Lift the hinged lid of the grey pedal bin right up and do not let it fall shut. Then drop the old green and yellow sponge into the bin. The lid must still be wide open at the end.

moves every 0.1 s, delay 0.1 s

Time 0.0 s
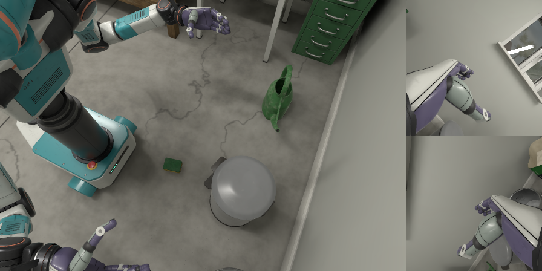C565 R464630245583487554554539425093t515490622i521603619m504605623r487605619l472601598e362685271 L504640399522484404404514476093t515510622i521397619m504395623r487394619l472398598e394678430

hold
R500503500e497501498 L500503500
R500510500e493506495 L500510500e502512492
R501518500500500501500e491513493 L501517499500500501500e504522487
R501524500e490516493 L501523499e503525487
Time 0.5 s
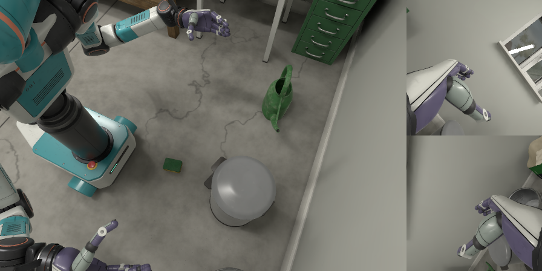C565 R464634245584488554554539425093t515490622i521603619m504605623r487605619l472601598e360686271 L505643399522484404404514476093t515510622i521397619m504395623r487394619l472398598e394680428

R500527500e489517497 L500527500e502525486
R500525500e491517497 L500524501e502523488
R500520500e493516496 L500520500e502521492
R499517500e495516495 L499518500e502520493
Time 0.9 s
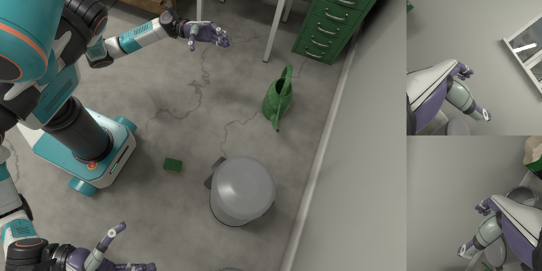C565 R465645245584488554553539425093t515490622i521603619m504605623r487605619l472601598e356693269 L505654399522484404404513475093t515510622i521397619m504395623r487394619l472398598e395691422

R499517500e495516495 L499517500e502520493
R499516500e494515493 L500516500e503520494
R499510501500500499500e495513490 L499511501500500499500e503519496
R499503501e496506492 Le503512497
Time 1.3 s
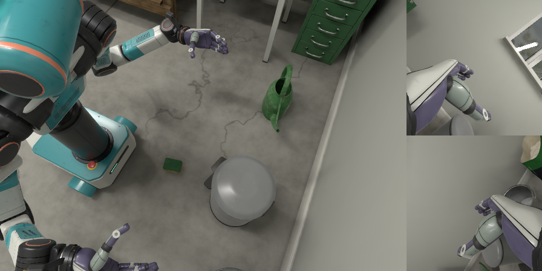C565 R464653245584488553553539425093t515490622i521603619m504605623r487605619l472601598e353700266 L505662399522484404404513475093t515510622i521397619m504395623r487394619l472398598e396700419

Re497500496
hold
hold
hold
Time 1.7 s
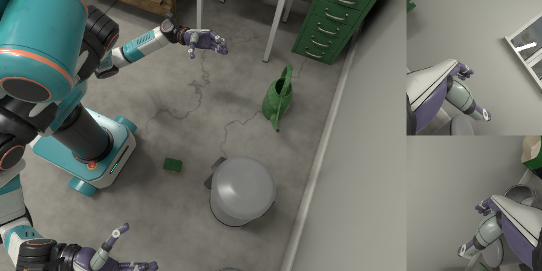C565 R464653245584488554554539425093t515490622i521603619m504605623r487605619l472601598e352702264 L504662399522484404404514476093t515510622i521397619m504395623r487394619l472398598e397703419

R508503504497499502500t500501500i500499500m500499500r500499500l500499500
R518508508494497504500t500505500i500496501m500495500r500495500l500497502
R526514512491497506500t500508500i500493502m500492500r500492500l500495503
R529520516487498508500t500510500i500491503m500490500r500490500l500493504
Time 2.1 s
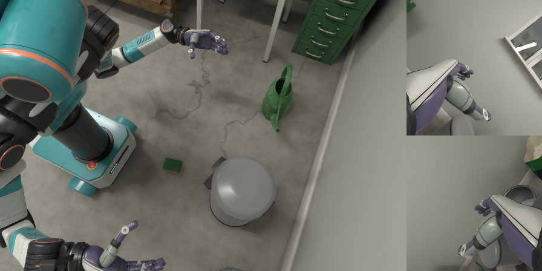C565 R468655247583492556554537425093t515492622i521602619m504603623r488603620l472600599e355701261 L505662399522484404404514476093t515510622i521397619m504395623r487394619l472398598e397703419

R528525518484498509500t500510500m500489500r500490500l501493503
R525528519484498509500t500511500i500494501m500489500r500490500l501493503
R521530520484499508500t500511500i500493501m500489500r500489500l500492503
R518531521483500508500t500509500i500492501m500489500r500489500l500492503
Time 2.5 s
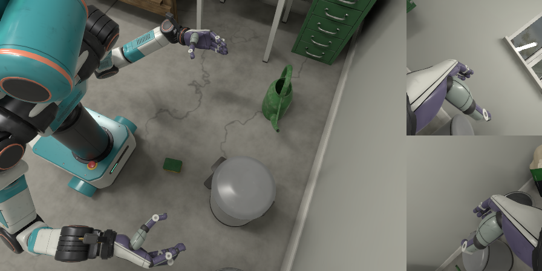C565 R482668255580518557553525419068t515506622i521591622m504588623r488589620l472591604e363702257 L505662399522484404404514476093t515510622i521397619m504395623r487394619l472398598e396703419

R515531522482500507500t500507500i500491501m500495500r500496500l500492502
R513531523482499506500t500505500i500493500m500496500r500496500l500496501
R510531524483499507500t500501500l500497501
R509531526483500507500t500499500i500497500l500499500
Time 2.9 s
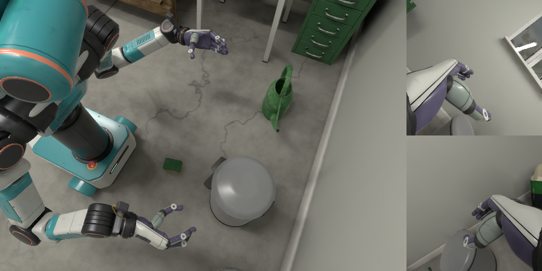C565 R488683265576541550552507415050t515515622i521581623m504580623r488581620l472582606e368706262 L505662399522484404404514476093t515510622i521397619m504395623r487394619l472398598e396703419

R508530527482500506500t500501500
R506529528482500505500t500502499i500496500m500498499
R505528530483500505500t501512498i500492499m500496499
R504527531483500505500t500499500i500501500m499500500e503507526
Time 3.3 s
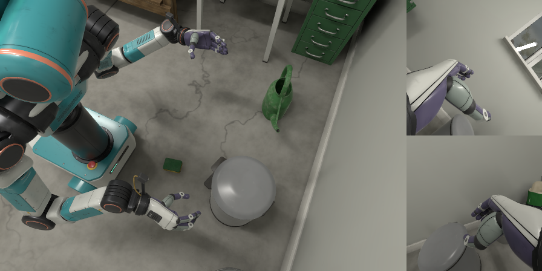C565 R491697277572560536552488415046t515517622i521577623m504578623r488580620l472581607e371710273 L505662399522484404404514476093t515510622i521397619m504395623r487394619l472398598e397703419

R504525532482500505500t500498500i500503500m500502500e503506526
R504523534482500505500t499495501e505505528
R504521536482500505500e508504518
R504519537482500505500e513502505
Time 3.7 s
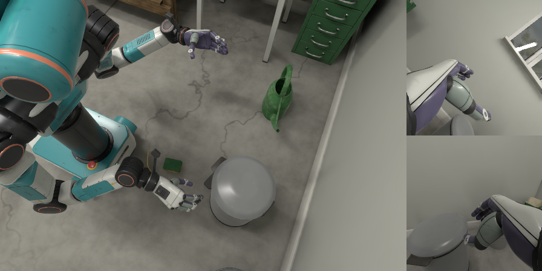C565 R493709291566573517553470421047t515516622i521579623m504579622r488580620l472581607e372713285 L505662399522484404404514476093t515510622i521397619m504395623r487394619l472398598e397703419

R506517538482500503500e521501496
R507516539482500502500e523501500
R507516539482499502500e520502514
R509514540482499501500e518502523
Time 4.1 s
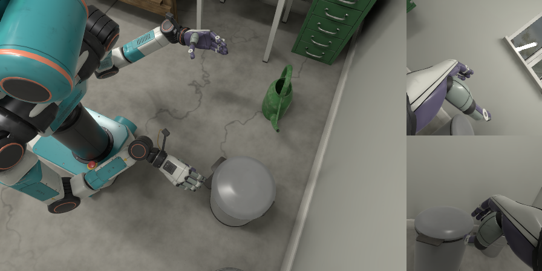C565 R496717308563578495555451432048t515516622i521579623m504579622r488580620l472581607e380714287 L505662399522484404404514476093t515510622i521397619m504395623r487394619l472398598e397703419

R511515540482498499500e518501523
R511515539482497497500e518500520
R512516535482496495500
R513518530483496494500
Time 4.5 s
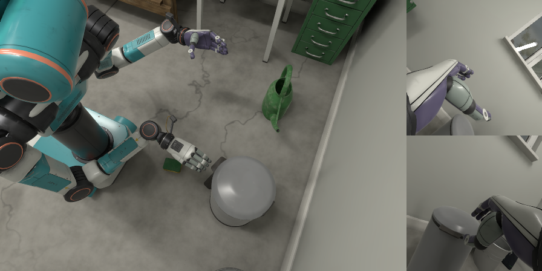C565 R500723325565572476555433451048t515516622i521579623m504579622r488580620l472581607e388714297 L505662399522484404404514476093t515510622i521397619m504395623r487394619l472398598e396703419

R513520523485495494500
R512521516487495494500e524496498
R510517509489496495500e524496493
R508512503493497496500e517496494
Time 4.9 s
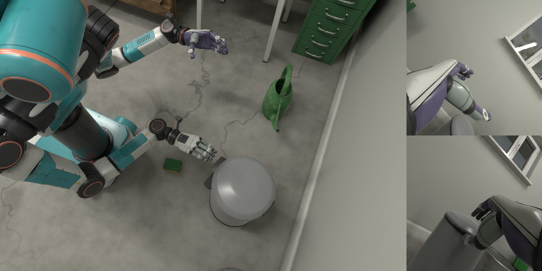C565 R506732333574558465550418472048t515516622i521579623m504579622r488580620l472581607e398713300 L505662399522484404404514476093t515510622i521397619m504395623r487394619l472398598e396703419

R504506500497498498500e508498496
hold
hold
hold
R505504493 L503500495503502500500t500497500i500503501m500503500r500504500l500502501
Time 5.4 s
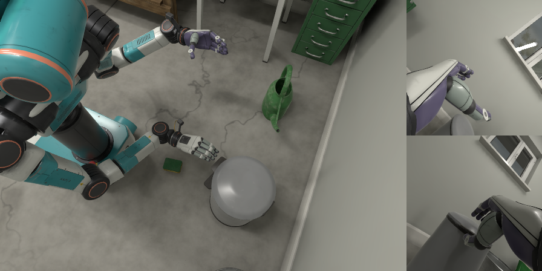C565 R508734333576554464549416477048t515516622i521579623m504579622r488580620l472581607e403712298 L505662399522484404404514476093t515510622i521397619m504395623r487394619l472398598e397703419

R512508486 L506501490507503500500t500493500i500506502m500507500r500507500l500505503
R515508483 L508503484511504500500t500490500i500509503m500510500r500509500l500507504
R514505484 L509506479514506500500t500495501i500502501m500501500r500505500l500504502
R513502486 L509509476516506500500t501480500i500510502m500506500r500504500l500503501
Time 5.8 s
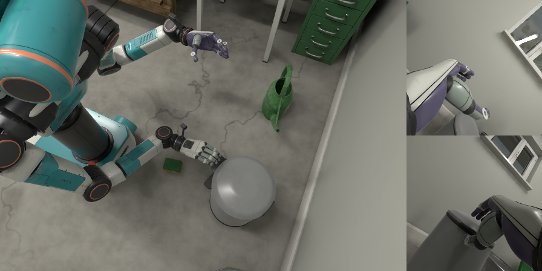C565 R512737329576554464549416476048t515516622i521579623m504579622r488580620l472581607e405711296 L507663395518493402403516481086t515503622i521402621m504402623r488401620l472403601e400701423

R512497488 L508511475517506499500t500499500i500502501m500502500r500501500l500501500
R507490491 L505514476518507498500t500493500i500505501m500504500r500502500l500501501
R504482496 L502517477517507498500t499507499i500498500l501502501
R502472498 L500519478517506498500l501501501
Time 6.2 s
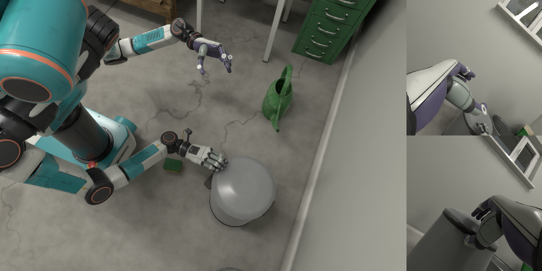C565 R517735323576554464549416476048t515516622i521579623m504579622r488580620l472581607e408710294 L510670384508519402402520496073t515494623i521408622m504405623r488405620l472406602e407698433

R503461497e500499490 L499521479517506497500
R506453494500500499500 L497523480517506496500l500499500
R510449490t501503499 L495524481517507496500
R513449487499500499500 L493526483516507496500
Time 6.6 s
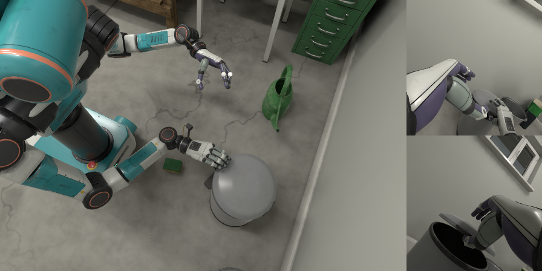C565 R519720322576554464549416476050t515514622i521579623m504579622r488580620l472581607e408710290 L509680375500543410404524511077t515498622i521407622m504406623r488406620l472407603e411695438

R515450485t500504499e514494490 L492527484516507495500
R518452482e519492489 L491528485516508495500
R521455480500500499500e521491490 L490530486516509495500
R524458477500500498500e522489489 L488531487515509494500
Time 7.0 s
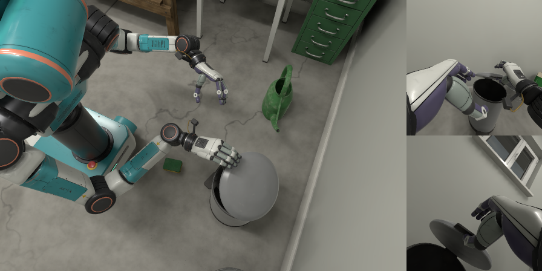C565 R526698315576553464548415477049t516515622i521579623m504579622r488580620l472581607e413708286 L506693368494564424408526529077t515499622i521407622m504406623r488406620l472407603e414693441

R527461475e524486488 L487531488515509494500
R529465472499500499500t500503500 L486531489514509494500
R531469470 L486532490514509493500
R533473467500500499500 L485533490514510492500
